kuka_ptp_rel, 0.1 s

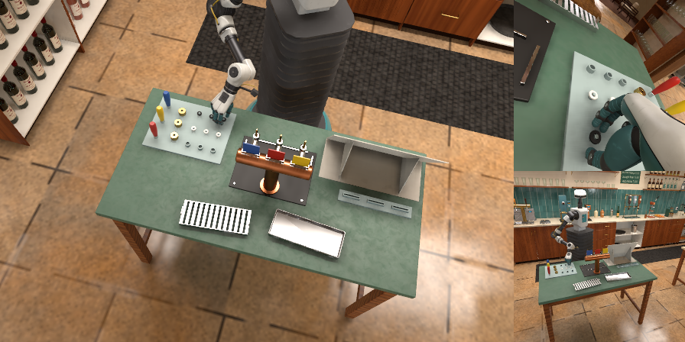R joints -32 34 111 -11 -64 81, 267 -452 16, 2 -3 -100, 58 -82 4, 30, tips 15 24 124, 24 69 125, 6 69 125, -10 40 66, -22 39 60. Torso joints 437. Base. Camera 1274 -680 1552, -42 17 -89, 27 96 6

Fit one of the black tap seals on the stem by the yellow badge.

PTP_REL {A1 -0.12, A2 -0.09, A3 -0.16, A4 -0.15, A5 0.25, A6 0.09}
GRIP(20.8)
